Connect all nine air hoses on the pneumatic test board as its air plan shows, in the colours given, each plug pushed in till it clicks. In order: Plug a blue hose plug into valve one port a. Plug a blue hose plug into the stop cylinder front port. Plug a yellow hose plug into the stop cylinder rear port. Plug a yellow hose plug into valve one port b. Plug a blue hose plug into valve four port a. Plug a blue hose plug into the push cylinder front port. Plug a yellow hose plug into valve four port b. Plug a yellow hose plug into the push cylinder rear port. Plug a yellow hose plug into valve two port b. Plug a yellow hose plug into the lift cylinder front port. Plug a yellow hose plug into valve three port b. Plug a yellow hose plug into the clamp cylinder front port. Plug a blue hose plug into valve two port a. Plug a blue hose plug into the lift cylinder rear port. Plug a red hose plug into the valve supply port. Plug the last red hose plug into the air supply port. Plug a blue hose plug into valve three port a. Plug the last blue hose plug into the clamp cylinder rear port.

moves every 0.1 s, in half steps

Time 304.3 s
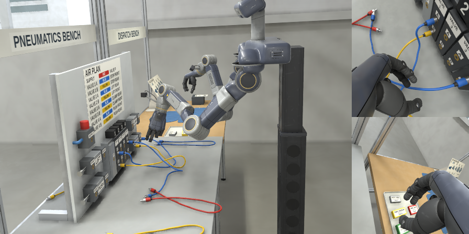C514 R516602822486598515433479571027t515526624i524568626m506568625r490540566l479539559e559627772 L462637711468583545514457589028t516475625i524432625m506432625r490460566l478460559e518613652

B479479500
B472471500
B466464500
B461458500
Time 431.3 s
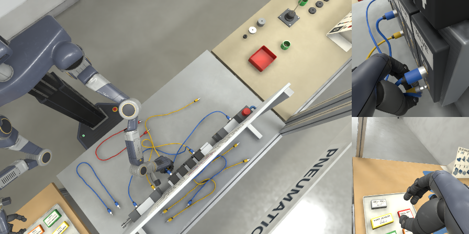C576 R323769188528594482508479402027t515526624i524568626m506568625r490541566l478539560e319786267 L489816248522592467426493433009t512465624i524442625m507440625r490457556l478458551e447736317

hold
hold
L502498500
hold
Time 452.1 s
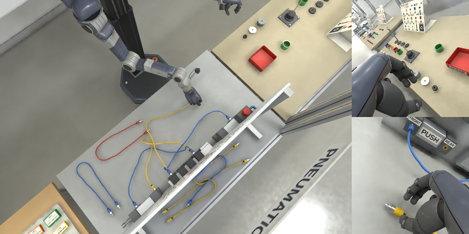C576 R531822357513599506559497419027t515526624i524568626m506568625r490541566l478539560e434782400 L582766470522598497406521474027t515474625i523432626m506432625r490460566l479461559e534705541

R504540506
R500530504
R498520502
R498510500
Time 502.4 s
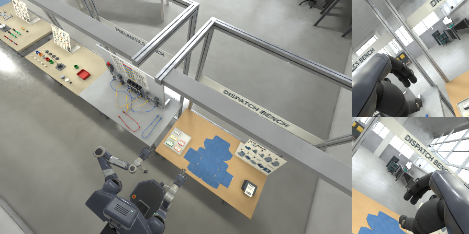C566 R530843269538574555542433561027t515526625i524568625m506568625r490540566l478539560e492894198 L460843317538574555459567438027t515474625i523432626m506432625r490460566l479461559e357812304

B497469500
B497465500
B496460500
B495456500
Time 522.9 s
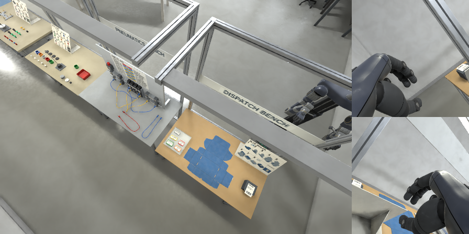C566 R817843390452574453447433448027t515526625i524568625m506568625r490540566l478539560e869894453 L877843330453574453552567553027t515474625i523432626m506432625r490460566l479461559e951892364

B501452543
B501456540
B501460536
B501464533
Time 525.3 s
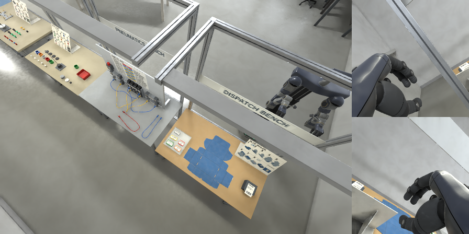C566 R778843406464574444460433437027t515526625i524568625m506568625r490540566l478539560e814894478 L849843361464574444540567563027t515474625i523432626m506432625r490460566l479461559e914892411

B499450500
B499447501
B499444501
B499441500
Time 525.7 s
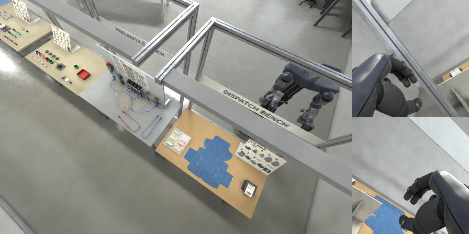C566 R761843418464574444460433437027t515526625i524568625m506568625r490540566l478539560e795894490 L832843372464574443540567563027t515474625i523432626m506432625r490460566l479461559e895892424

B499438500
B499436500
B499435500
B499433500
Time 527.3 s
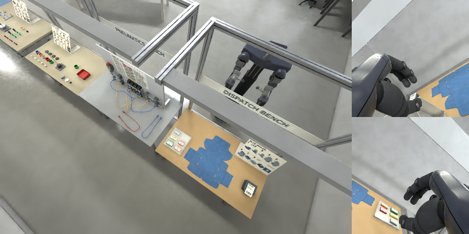C566 R655842487464574443460433437027t515526625i524568625m506568625r490540566l478539560e693894557 L727842442464574443540567563027t515474625i523432626m506432625r490460566l479461559e793892491

B499432500
B499434500
B499436500
B498439500
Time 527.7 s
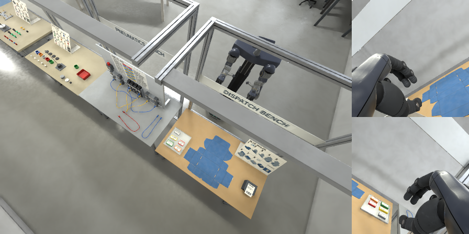C566 R631843503464574444460433437027t515526625i524568625m506568625r490540566l478539560e668894573 L702843457464574443540567563027t515474625i523432626m506432625r490460566l479461559e769892507

B499441500
B499444500
B499446500
B499449500
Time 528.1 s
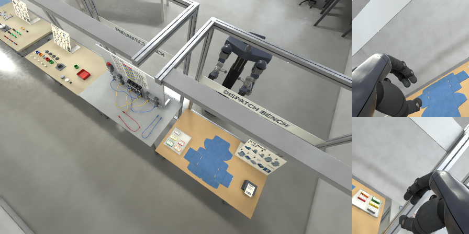C566 R613843515464574444460433437027t515526625i524568625m506568625r490540566l478539560e647894587 L684843469464574443540567563027t515474625i523432626m506432625r490460566l479461559e748892521

B499453500
B499457500
B499460500
B500463500
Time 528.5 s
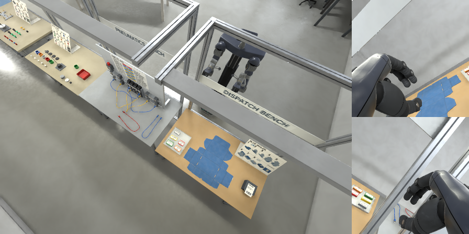C566 R595843526464574443460433437027t515526625i524568625m506568625r490540566l478539560e631894598 L666843481464574443540567563027t515474625i523432626m506432625r490460566l479461559e731892531

B500467500
B499471500
B499475500
B500480501
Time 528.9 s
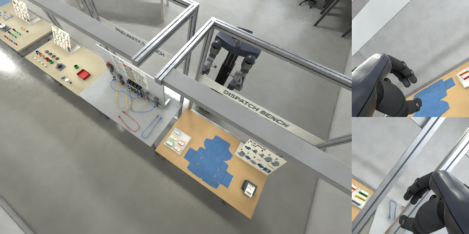C566 R584843533464574443460433437027t515526625i524568625m506568625r490540566l478539560e620894605 L656843488464574443540567563027t515474625i523432626m506432625r490460566l479461559e720892539

B500484501
B500488500
B500492500
hold
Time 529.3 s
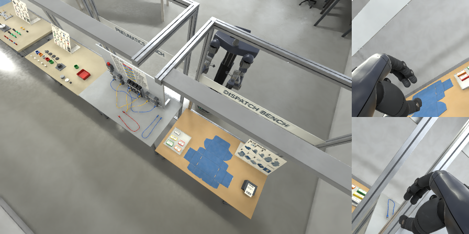C566 R580843535464574443460433437027t515526625i524568625m506568625r490540566l478539560e615894608 L652843490465574443540567563027t515474625i523432626m506432625r490460566l479461559e716892542

B500497500
B500494499
B500489500
B500484500
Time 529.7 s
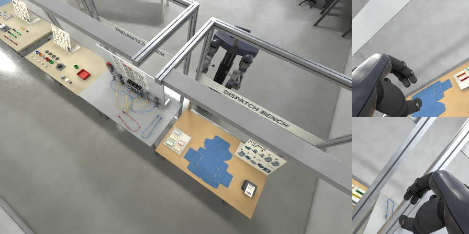C566 R580842536464574444460433437027t515526625i524568625m506568625r490540566l478539560e613894609 L651843491464574443539567563027t515474625i523432626m506432625r490460566l479461559e713892543

B500479500
B500475500
B500470500
B500465500
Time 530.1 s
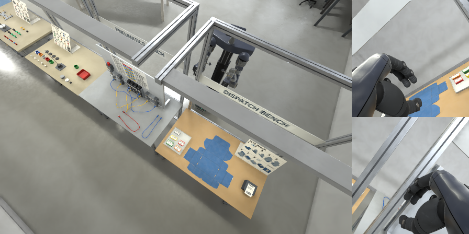C566 R570843542464574444460433437027t515526625i524568625m506568625r490540566l478539560e604894615 L641843497464574443540567563027t515474625i523432626m506432625r490460566l479461559e704892549

B500461500
B500457500
B500453500
B500450500
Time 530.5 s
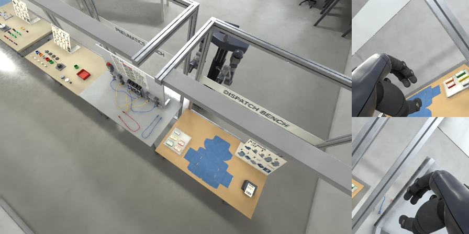C566 R552843554464574444460433437027t515526625i524568625m506568625r490540566l478539560e588894625 L623843508464574443539567563027t515474625i523432626m506432625r490460566l479461559e688892559

B500446500
B500443500
B500440500
B500437500
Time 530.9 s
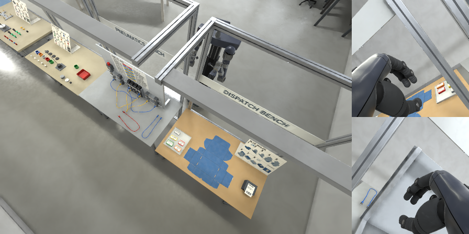C566 R530843567464574444460433437027t515526625i524568625m506568625r490540566l478539560e567894638 L602843522464574443539567563027t515474625i523432626m506432625r490460566l479461559e667892572

B500435500
B500433500
B500431500
B500430500
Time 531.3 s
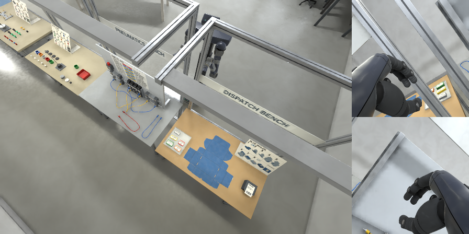C566 R508843581464574444460433437027t515526625i524568625m506568625r490540566l478539560e542894654 L579843536464574443539567563027t515474625i523432626m506432625r490460566l479461559e642892587

B500429500
B500428500
B500428500
B500428500
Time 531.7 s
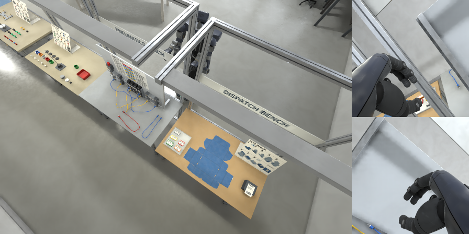C566 R478843600464574444460433437027t515526625i524568625m506568625r490540566l478539560e515894671 L549843555464574443540567563027t515474625i523432626m506432625r490460566l479461559e616892604

B500428500
B500428500
B500430500
B500431501
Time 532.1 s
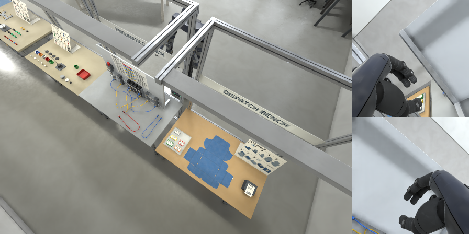C566 R451843617464574443460433437027t515526625i524568625m506568625r490540566l478539560e488894687 L522843571464574443540567563027t515474625i523432626m506432625r490460566l479461559e589892621

B500433500
B500435500
B500437500
B500440500
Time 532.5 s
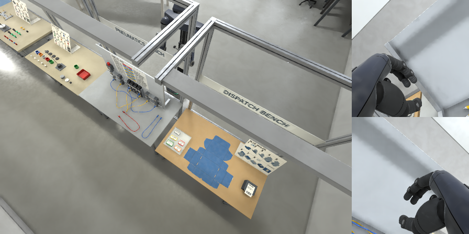C566 R427843632464574443460433437027t515526625i524568625m506568625r490540566l478539560e464894703 L498843586464574443539567563027t515474625i523432626m506432625r490460566l479461559e565892636

B500443500
B500446500
B500449500
B500453500
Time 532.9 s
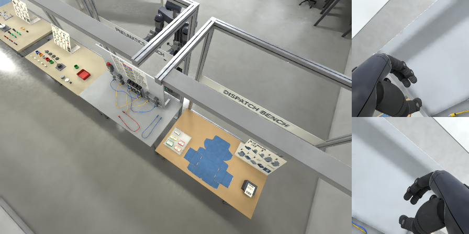C566 R409843643464574443460433437027t515526625i524568625m506568625r490540566l478539560e444894715 L481843598464574443540567563027t515474625i523432626m506432625r490460566l479461559e544892649

B500456500
B500461500
B500465500
B500470500
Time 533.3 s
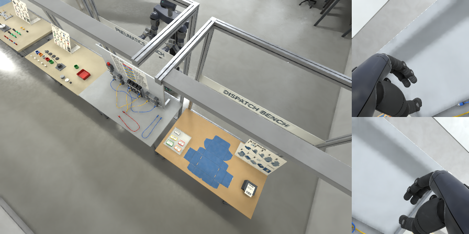C566 R393843653464574443460433437027t515526625i524568625m506568625r490540566l478539560e429894725 L464843608465574443540567563027t515474625i523432626m506432625r490460566l479461559e529892658

B500474500
B500479500
B500484500
B500489500
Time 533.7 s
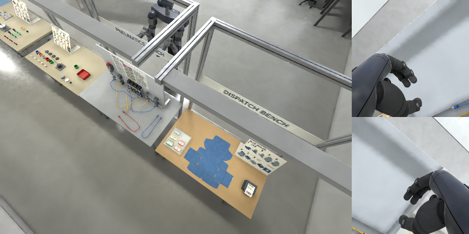C566 R385843658464574443460433437027t515526625i524568625m506568625r490540566l478539560e420894730 L457843612465574443540567563027t515474625i523432626m506432625r490460566l479461559e521892664

B500493500
hold
hold
hold
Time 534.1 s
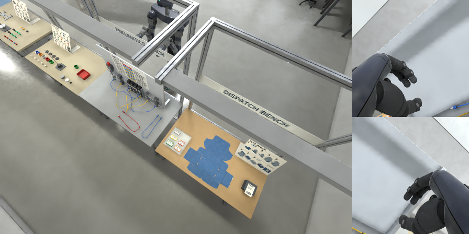C566 R385843658464574443460433437027t515526625i524568625m506568625r490540566l478539560e419894731 L456843613464574443539567563027t515474625i523432626m506432625r490460566l479461559e520892664

hold
hold
hold
R512534511512500493500 L502534517512500493500
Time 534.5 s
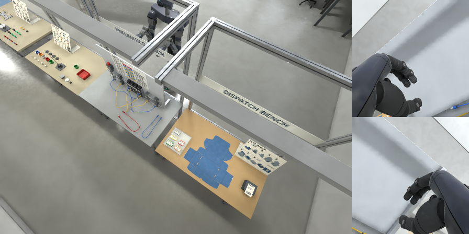C566 R385843658465575444460434437027t515526625i524568625m506568625r490540566l478539560e419894731 L457843613465575444540566564027t515474625i523432626m506432625r490460566l479461559e520892664

R526570519524500485500 L506570532524500485500
R531582524527500482500 L507582539527500482500
R529582524527500482500 L507582539527500482500
R528582521529500482500 L507582537529500482500
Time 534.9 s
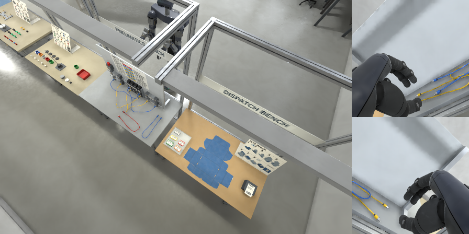C566 R392862663476589461452454425027t515526625i524568625m506568625r490540566l478539560e424896738 L458862622476589461547546575027t515474625i523432626m506432625r490460566l479461559e520895674

R528584521529500482500 L505582536529500482500
R528584521527500482500 L505584536527500482500
R530584522527498482500 L505584536527500482500
R530584522529498482500 L508582535529500482500
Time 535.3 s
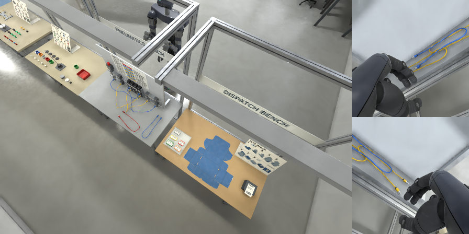C566 R399881669488598481448478417027t515526625i524568625m506568625r490540566l478539560e428897746 L460881630488598481552522583027t515474625i523432626m506432625r490460566l479461559e522897685

R528582521529500482500 L506582534529500482500
R526576519527500484500 L506578532525500483500
R523566516522500487500 L505566528522500487500
R514538512513500491500 L504538517513500491500
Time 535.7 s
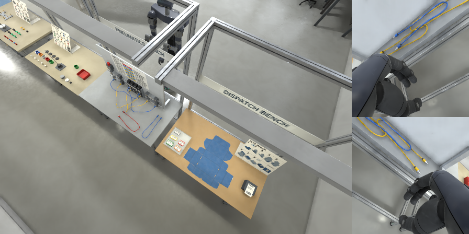C566 R404896673498600498447498415027t515526625i524568625m506568625r490540566l478539560e431898751 L461896636499600498553503585027t515474625i523432626m506432625r490460566l479461559e523897692

R505510505
hold
hold
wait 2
Lt500504500i500495501m500498500r500500501
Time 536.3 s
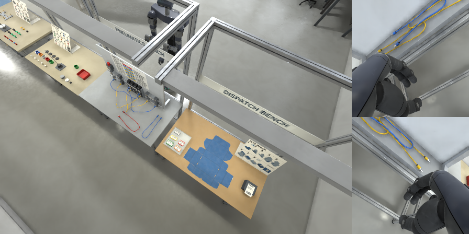C566 R404897673500600500447500415027t515526625i524568625m506568625r490540566l478539560e431898752 L461897637500600500553500585027t515474625i523432626m506432625r490460566l479461559e523897692

Lt500516502i500482502m500488502r500502512l501502505
R502500500 Lt500528501i499474501m499476502r498489540l501499526
Lt500529499i498469497m498470500r494457553l497477546
Lt500524497m498479500r497434541l492441539
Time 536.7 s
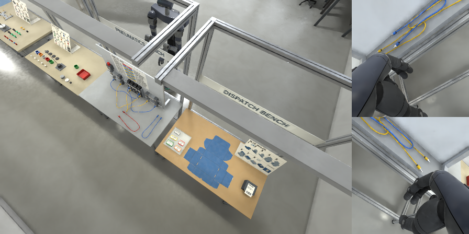C566 R404897673500600500447500415027t515526625i524568625m506568625r490540566l478539560e431898752 L461897637500600499553500585084t515502625i522401626m505405627r487438616l478453598e523897692

Lm498484498r499451517l491440519
Li499496499r502471500l497460498
Lr501489498l500483493
Ll501493497
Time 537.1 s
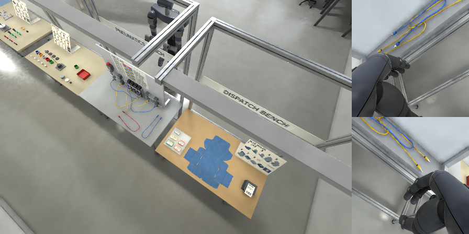C566 R404898673500600500447500415027t515526625i524568625m506568625r490540566l478539560e431898752 L461897637500600499553500585096t515512623i521394624m504394626r488395622l472398604e523897692

Ll500495498
Rt500498500i500502501
Rt500490502i500512503m500507502r500499505l501499501
Rt500477502i499522502m499520503r499503528l502498516
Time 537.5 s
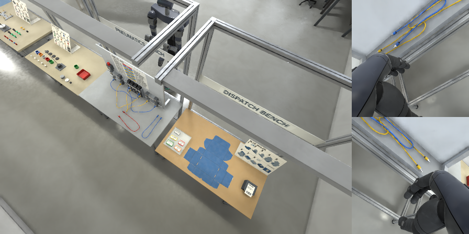C566 R404898673500600500447500415032t515523625i524572627m506569625r490540567l478539560e431898752 L462897637500600499553500585096t515512623i521394624m504394625r488393622l472396602e523897692

Rt500469499i498531498m498531501r497531552l499512540
Rt500472497i497523497m498525500r497559549l493544546
Ri498515497m498519498r499558527l492563527
Ri499507498m499510498r500538505l493550505
